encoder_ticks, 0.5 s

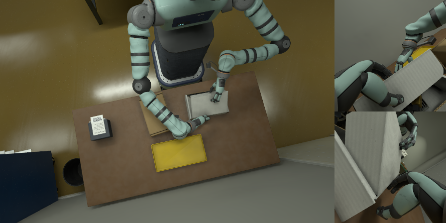R joints 71 29 -53 53 139 -78 -64, 588 -24 770, 1 31 -95, -21 93 30, 43, tips 13 11 104, 18 67 105, 3 67 105. L joints 61 52 -62 134 37 -88 118, 476 46 856, 26 -35 -90, -95 10 -31, 41, tips 13 -12 105, 18 -65 105, 4 -67 105. Torso joints 168. Base. Camera 661 -240 1975, -14 3 -99, 22 98 0
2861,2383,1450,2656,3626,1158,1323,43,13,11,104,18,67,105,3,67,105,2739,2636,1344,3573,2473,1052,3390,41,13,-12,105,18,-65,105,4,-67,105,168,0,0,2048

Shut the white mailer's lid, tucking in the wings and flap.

2861,2383,1449,2657,3625,1158,1323,44,12,11,104,19,68,105,3,68,105,2669,2621,1283,3582,2236,1062,3413,26,12,-18,104,18,-64,105,3,-66,105,168,0,0,2048
